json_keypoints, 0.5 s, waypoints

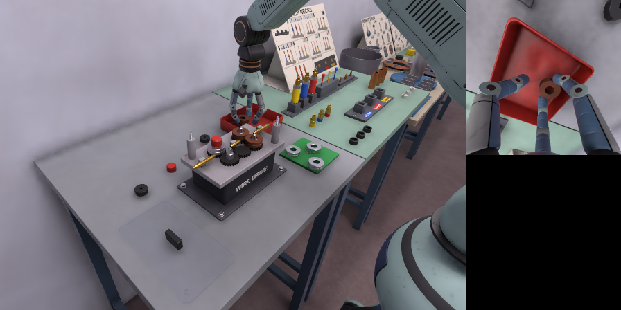R 573 -130 40, 0 1 -100, 100 -1 0, 46, tips 0 -35 147, 25 13 154, -26 13 154. Base. Camera 68 484 467, 54 -60 -59, -73 -68 3
{"arm": {"points": [572.8, -131.1, 159.9, 539.9, -130.2, 39.9, 605.5, -130.6, 39.9], "thumb": [0.0, -35.1, 146.9], "index": [25.4, 12.7, 153.9], "middle": [-25.8, 13.2, 153.9]}, "base": [0.0, 0.0, 0.000]}

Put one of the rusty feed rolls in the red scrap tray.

{"arm": {"points": [572.6, -131.7, 147.3, 547.4, -130.9, 27.2, 598.7, -131.2, 27.4], "thumb": [0.0, -35.0, 146.9], "index": [11.8, 10.3, 150.8], "middle": [-12.1, 10.5, 150.8]}, "base": [-0.3, 0.4, 0.000]}
